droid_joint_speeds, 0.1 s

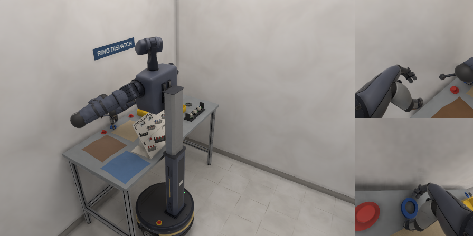R joints 46 -3 -82 38 10 -67 104, 598 -56 21, 2 -2 -100, 79 -62 2, 68, tips 14 5 124, 24 88 125, 6 89 125, -10 41 65, -21 38 59. L joints 55 61 -77 135 11 -66 75, 490 170 328, 34 -6 -94, -93 16 -34, 50, tips 15 -14 125, 24 -80 125, 6 -79 126, -10 -41 66, -22 -40 59. Torso joints 931. Base. Camera -943 1233 1246, 47 -72 -51, -84 -54 0

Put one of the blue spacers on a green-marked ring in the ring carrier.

[-0.01, -0.04, 0.05, -0.17, 0.05, 0.17, -0.06, 0.29, 0.000, 0.000, 0.000, 0.000, 0.000, 0.000, 0.000, 0.000, 0.000, 0.000, -0.006, 0.010, 0.000, 0.000, 0.000, 0.00, -0.01, 0.00, 0.00, 0.00, -0.01, 0.00, 0.48, 0.000, 0.000, 0.000, 0.000, 0.000, 0.000, 0.000, 0.000, 0.000, 0.000, 0.000, 0.000, 0.000, 0.000, 0.000, 0.000, 0.000, 0.000, 0.00]
